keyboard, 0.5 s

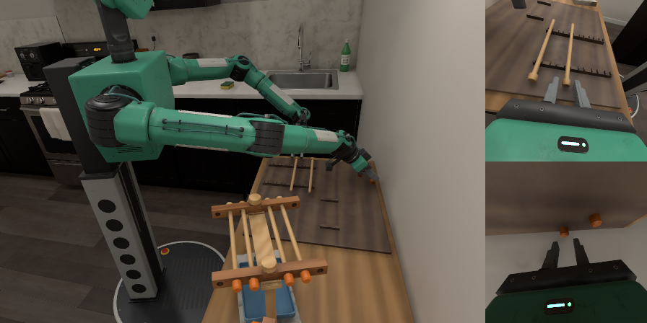R 443 635 919, 71 71 1, -2 0 100, 30. L 192 648 1123, -20 53 -82, -97 0 24, 30. Base. Camera 1504, -4 51 86, 100 8 0

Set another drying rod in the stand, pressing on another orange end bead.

R> f19 L> f6 e1
